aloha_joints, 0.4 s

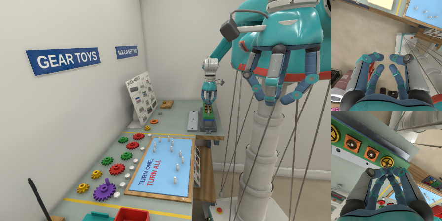R joints 17 46 -58 136 37 -99 15, 224 -208 151, 3 1 -100, 49 87 2, 3, tips 0 -8 123, 8 0 122, 0 8 123, -8 0 123. L joints 24 96 -19 128 -82 89 -1, 314 414 385, 1 0 -100, 72 -70 0, 21, tips 0 18 123, 18 0 123, 0 -17 123, -17 0 123. Torso joints 638. Base. Camera 510 667 477, -3 -93 -37, -100 6 -7
[0.422, 1.684, -0.330, 2.237, -1.427, 1.546, -0.026, 0.17, 0.000, 0.018, 0.123, 0.018, 0.000, 0.123, 0.000, -0.017, 0.123, -0.017, 0.000, 0.123, 0.305, 0.795, -1.008, 2.367, 0.642, -1.728, 0.255, 0.02, 0.000, -0.008, 0.123, 0.008, 0.000, 0.122, 0.000, 0.008, 0.123, -0.008, 0.000, 0.123, 0.638, 0.000, 0.000, 0.000]

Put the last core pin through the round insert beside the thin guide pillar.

[0.422, 1.684, -0.330, 2.237, -1.427, 1.546, -0.026, 0.17, 0.000, 0.018, 0.122, 0.018, 0.000, 0.123, 0.000, -0.017, 0.122, -0.018, 0.000, 0.123, 0.284, 0.786, -1.038, 2.310, 0.597, -1.671, 0.231, 0.00, 0.000, 0.004, 0.116, -0.007, 0.000, 0.113, 0.000, -0.008, 0.112, 0.008, 0.000, 0.112, 0.638, 0.000, 0.000, 0.000]
